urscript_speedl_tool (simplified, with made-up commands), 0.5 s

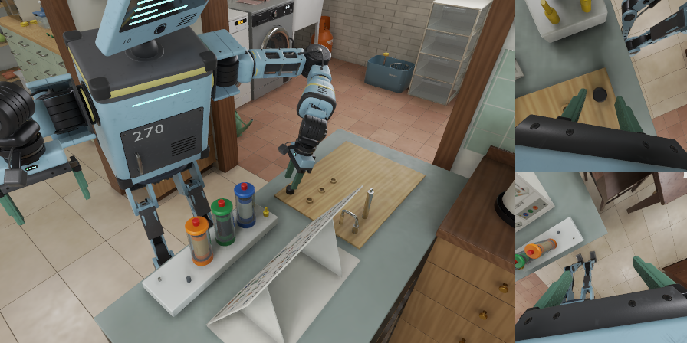R -409 466 486, 0 100 0, -83 0 -56, 110. L 100 767 901, -28 96 -7, -25 -1 97, 52. Base. Camera 1650, -1 63 78, 100 2 0

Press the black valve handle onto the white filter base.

right: speedl(in_tool([0.000, 0.000, 0.000, 0.00, 0.00, 0.00]), a=5)
right: rq_move(0)
left: speedl(in_tool([-0.011, 0.000, 0.037, 0.02, 0.01, -0.01]), a=5)
left: rq_move(135)
set_base([0.000, 0.000, 0.000])
